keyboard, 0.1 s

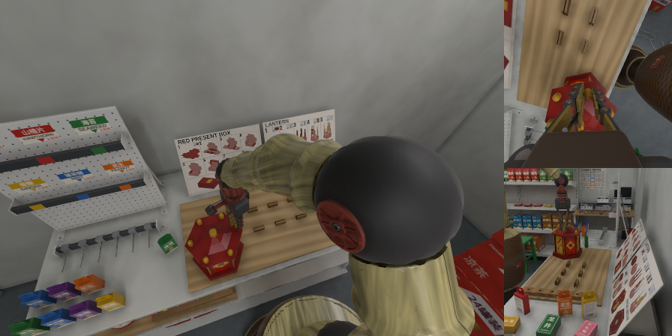R -51 716 373, 1 100 1, 62 0 -79, 16. Camera 945, 0 75 66, 100 0 0

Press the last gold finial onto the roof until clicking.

> f3 s1 x7
